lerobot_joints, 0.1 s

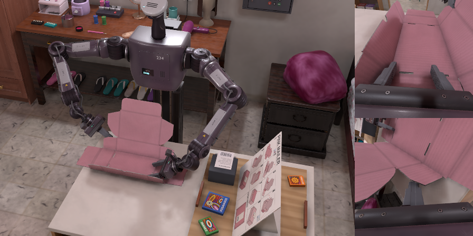R joints 82 75 -107 113 -36 30 -77, 398 -157 45, -1 79 -62, 48 -54 -70, 0. L joints 83 48 -119 80 -11 47 -125, 537 112 17, 0 -87 -50, -100 0 0, 73. Torso joints 727. Base. Camera 1827 581 1450, -75 -20 -63, -27 96 1
{"right_j1.pos": 82.0, "right_j2.pos": 75.1, "right_j3.pos": -107.4, "right_j4.pos": 113.0, "right_j5.pos": -35.6, "right_j6.pos": 30.5, "right_j7.pos": -76.9, "right_grip.pos": 0, "left_j1.pos": 83.3, "left_j2.pos": 47.7, "left_j3.pos": -118.9, "left_j4.pos": 79.9, "left_j5.pos": -10.6, "left_j6.pos": 46.9, "left_j7.pos": -125.3, "left_grip.pos": 66, "t1.pos": 726.6, "forward.pos": 0.0, "left.pos": 0.0, "turn_left.pos": 0.0}

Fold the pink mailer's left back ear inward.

{"right_j1.pos": 83.9, "right_j2.pos": 72.4, "right_j3.pos": -106.3, "right_j4.pos": 111.6, "right_j5.pos": -42.0, "right_j6.pos": 29.2, "right_j7.pos": -61.7, "right_grip.pos": 1, "left_j1.pos": 82.7, "left_j2.pos": 46.9, "left_j3.pos": -120.2, "left_j4.pos": 79.6, "left_j5.pos": -11.1, "left_j6.pos": 44.7, "left_j7.pos": -126.3, "left_grip.pos": 67, "t1.pos": 725.4, "forward.pos": 0.2, "left.pos": 0.0, "turn_left.pos": 0.0}
